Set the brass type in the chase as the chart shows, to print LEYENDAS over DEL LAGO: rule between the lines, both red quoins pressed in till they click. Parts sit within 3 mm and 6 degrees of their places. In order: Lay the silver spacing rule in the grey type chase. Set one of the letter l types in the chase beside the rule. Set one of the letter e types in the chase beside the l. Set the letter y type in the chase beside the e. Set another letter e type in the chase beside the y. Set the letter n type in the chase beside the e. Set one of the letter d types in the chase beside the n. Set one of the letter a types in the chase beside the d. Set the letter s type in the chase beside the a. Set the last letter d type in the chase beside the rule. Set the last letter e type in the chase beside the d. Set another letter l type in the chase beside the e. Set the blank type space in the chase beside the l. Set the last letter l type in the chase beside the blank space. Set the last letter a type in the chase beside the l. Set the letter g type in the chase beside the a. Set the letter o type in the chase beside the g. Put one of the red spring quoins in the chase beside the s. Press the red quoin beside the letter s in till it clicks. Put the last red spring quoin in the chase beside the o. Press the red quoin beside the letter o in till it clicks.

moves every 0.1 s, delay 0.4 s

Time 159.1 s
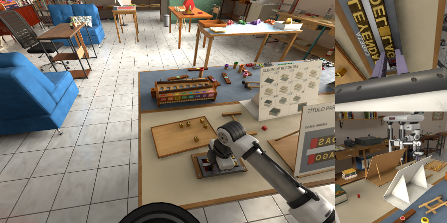C543 R548646316500600500514500401020e585592234 E492543

hold
hold
hold
hold
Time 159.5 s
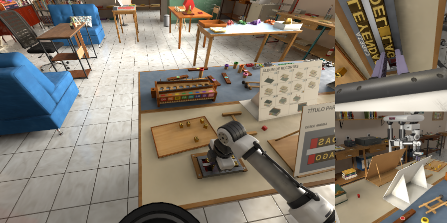C543 R548646316499600500514500401020e585592234 E492543

hold
R500490500
R501480502500498500500
R501474510500494500500
R501474519500489500500
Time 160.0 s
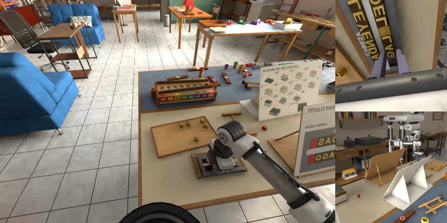C543 R548646316500600500514500401024e584592234 E492543

R501479528500485500500
R502485535500482500500
R502491539500481500500
R502495540500481500500
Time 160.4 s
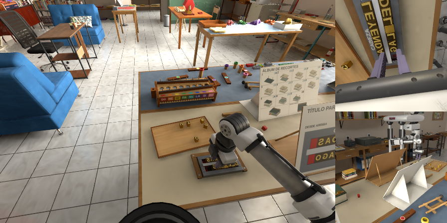C543 R549637319500600500520500402024e585589236 E492543

R502497540500481499500
R502499540500480499500
R502500540501480500500
R502501540501481500500
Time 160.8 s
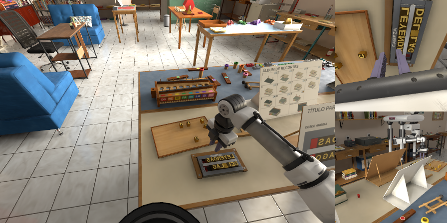C543 R550631334499600500545500411024e586585251 E492543

R502502540501481499500
R502504540501481499500e489496534
R502507538500482500500e489497529
R502508534500484500500
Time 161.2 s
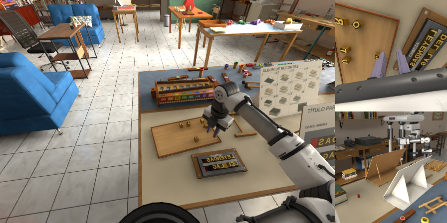C543 R551631351499600500569500428024e584584267 E492543

R502512526501489500500
R502518518501494499500
R501519509
R500516503
